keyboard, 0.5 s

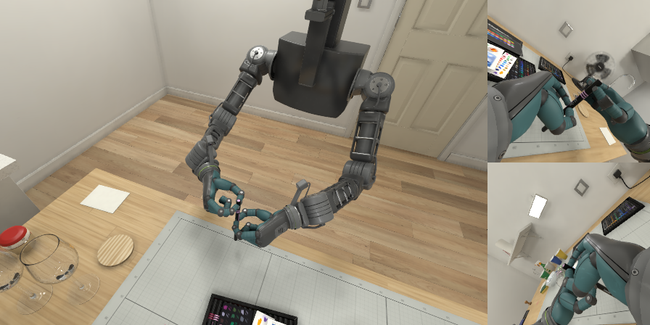R 11 466 350, 88 4 -48, -48 3 -88, 0, tips 17 36 105, 19 55 108, 6 44 64, -10 41 57. L -7 533 354, -92 21 34, 35 2 94, 1, tips 18 -33 107, 19 -53 109, 6 -45 63, -10 -43 56. Base. Camera 653, 2 67 74, 100 -3 0

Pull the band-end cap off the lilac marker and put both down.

R> r8 middle 0 1 -1 ring 0 1 -1 L> f2 x1 thumb 2 -12 -9 index 2 8 -12
